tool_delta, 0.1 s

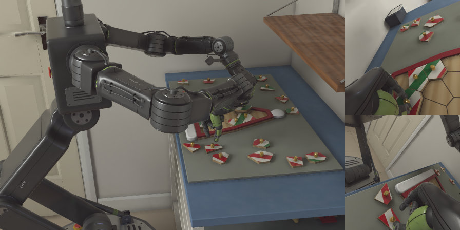R 96 698 1256, 0 100 1, -56 -1 83, 12, tips 15 28 124, 15 66 126, 6 43 74, -10 40 66, -21 39 60. L 228 705 1507, -1 100 -1, -73 0 68, 2, tips 16 -34 124, 17 -55 126, 6 -45 63, -10 -42 56, -22 -42 51. Base. Camera 757, -2 44 90, 100 4 0

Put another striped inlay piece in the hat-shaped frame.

R499500501500500500499i500500500m500500500r500500500l500500500 L499500500500500500498t503486495i502514494r500500500l501500500 B500500500
